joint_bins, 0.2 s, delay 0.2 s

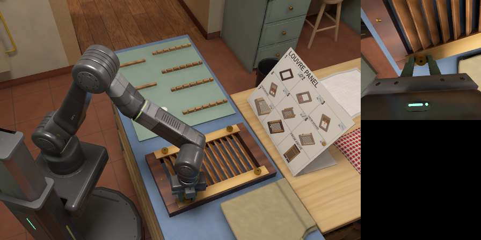R joints 91 40 81 0 59 -115, -16 -519 938, 0 1 -100, 41 -91 0, 33. Torso joints 451. Base. Camera -555 -634 2001, 62 16 -76, 26 -97 0

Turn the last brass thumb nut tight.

128 127 129 129 126 122 1 128 128 128 128
